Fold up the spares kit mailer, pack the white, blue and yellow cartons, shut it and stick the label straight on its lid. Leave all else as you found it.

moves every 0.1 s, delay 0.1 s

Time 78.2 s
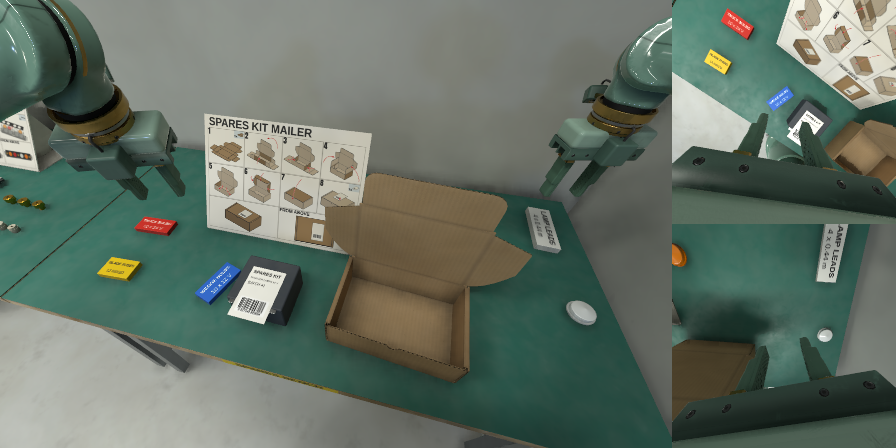C547 R602580350500600500600500500044e621522278 L434568335496597524599500516044e380540284 E500547

R500499499500500500500
hold
hold
hold
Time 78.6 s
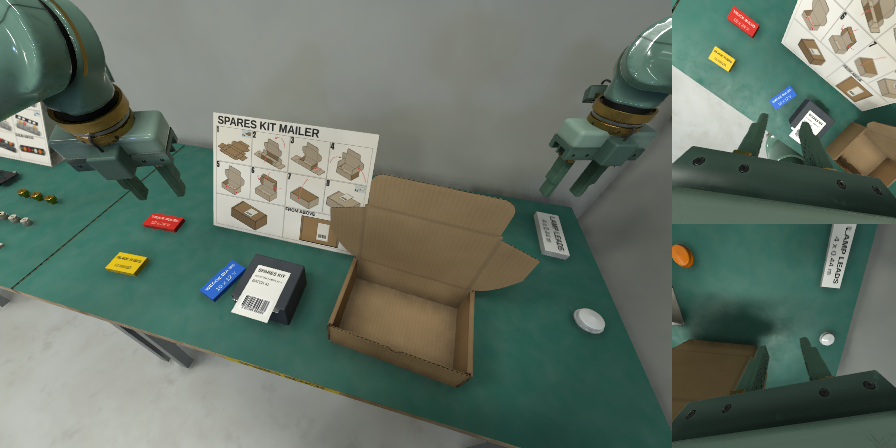C547 R602580350500600500600500500044e621522281 L434568335496597524599501516044e380540283 E500547

L500500500
R500503499e501507501 L500503499e498498499
R500509500e502515501 L500509499e497498499
R500516500e503523502 L500515500e496503499
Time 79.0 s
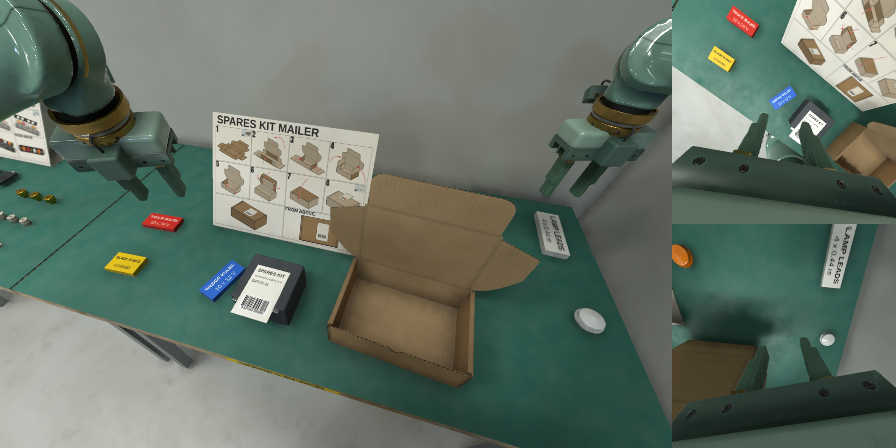C547 R602581350500600500600500500044e621522280 L434568335495597524599501516044e380539283 E500547

R500520501e504525502 L500520501e496508500
R500525500e504528503 L500525500e496513501
R500526500499500500500e504530503 L500526500499500500500e496516502
R500523500e504528503 L499522500e497516502
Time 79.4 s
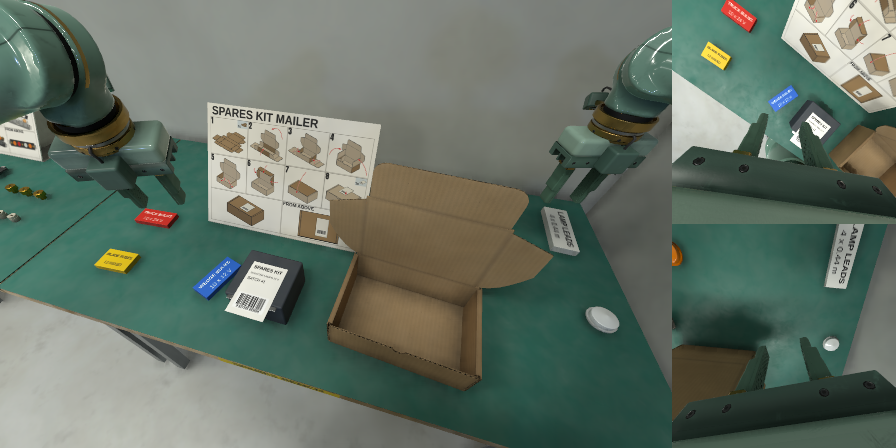C547 R602583347500600500600500500044e623525278 L434570332495597524599501516044e379535280 E500547

R500519500e504523502 L500519500e497515502
R500519499e504522501 L500519499e497515502
R500517499e504522501 L500518499e497515503
R500520500e504525502 L500520500e497518503
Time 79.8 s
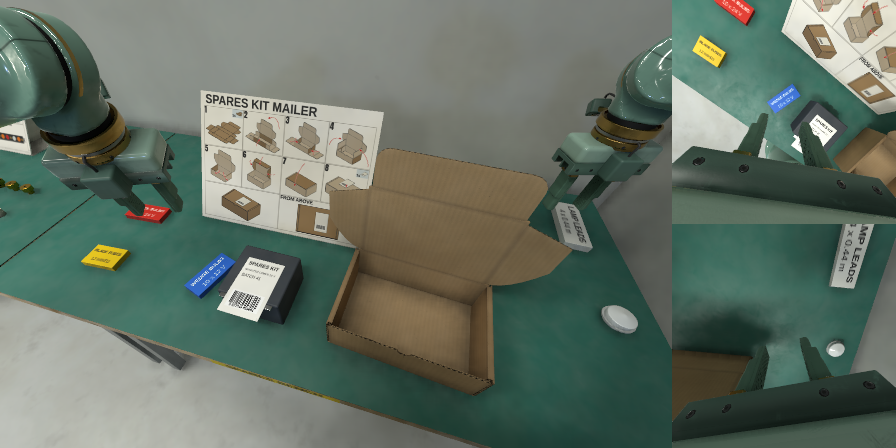C547 R602583344500600499600500500044e625528276 L434571329495597523599501516044e377533277 E500547

R500519500e504523502 L500519500e497517503
R500520500e504523502 L500520500e497517503
R500519499e504524502 L500519499e497518504
R500521499e505526502 L500520499e497519504
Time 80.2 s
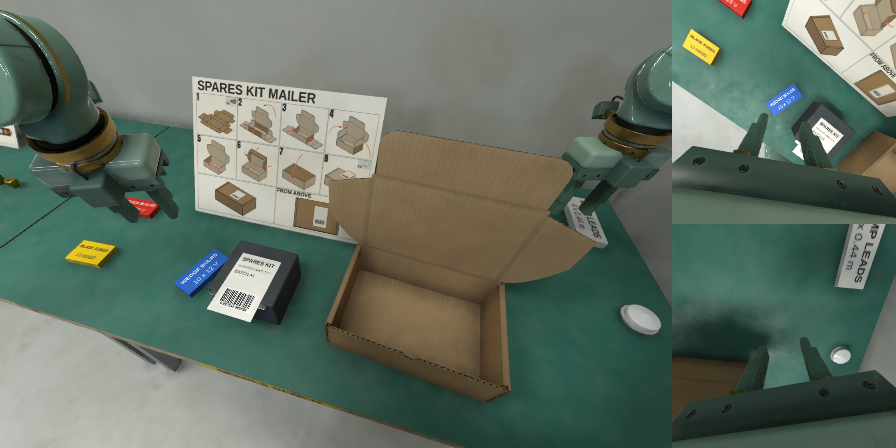C547 R602583340500600499600500500044e626529272 L434570325495597523599501516044e376531274 E500547

R500522500e505527502 L500522500e497520504
R500523500e504527502 L500523500e497521504
R500518499e504522502 L500518499e498517504
R500519499e504523502 L500519499e497518504
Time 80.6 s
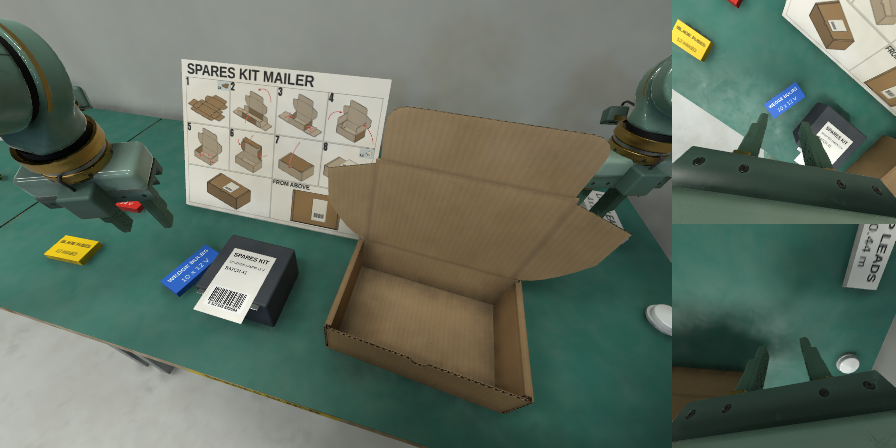C547 R602583335500600499600500500044e628531268 L434570320495597523599501516044e375530271 E500547

R500521499e504526502 L500521499e497520504
R500519500e504524502 L500519500e497518504
R500518499e504524502 L500518499e497517504
R500518498e505526502 L500519498e497519504
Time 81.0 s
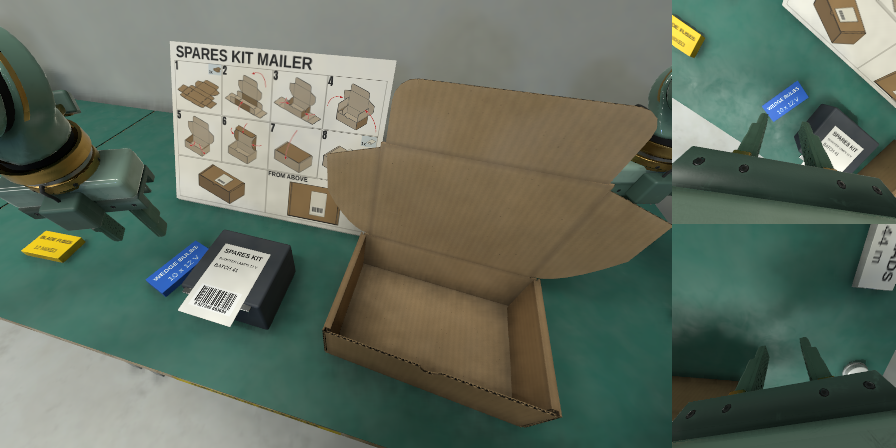C547 R602581330500600499600500500044e630531264 L434569315495597524599501516044e374529268 E500547

R500516499e504526501 L500516499e497518505
R500510500501500500500e503521501 L500510499e497513504
R500505499e502514501 L500505498501500500500
R500500498e501506500 L500501498
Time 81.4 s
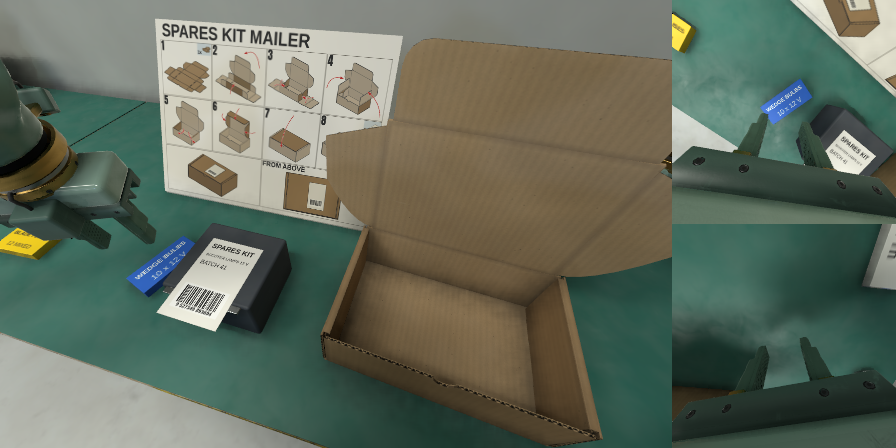C547 R602579325500600500600500500044e632532260 L434566310495597524599501516044e373527265 E500547

hold
hold
hold
R500501500
